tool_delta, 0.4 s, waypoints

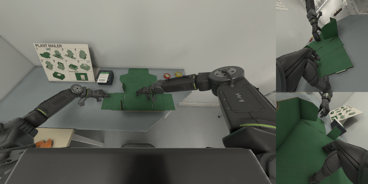R 40 624 374, -2 100 2, -91 -3 41, 81, tips 13 -9 103, 18 89 104, 4 89 105, -11 90 102, -24 88 86. L -255 621 350, 20 98 6, -93 21 -29, 32, tips 13 -9 91, 13 -70 91, 5 -37 63, -8 -34 55, -18 -33 50. Base. Head 0 56. Camera 638, 0 83 56, 100 0 0

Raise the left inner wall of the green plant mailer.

R502496510503501500490t502503501m500495502 L504489515500500500500t500500499i500500500m500500499r500500500l500500500 B500499500
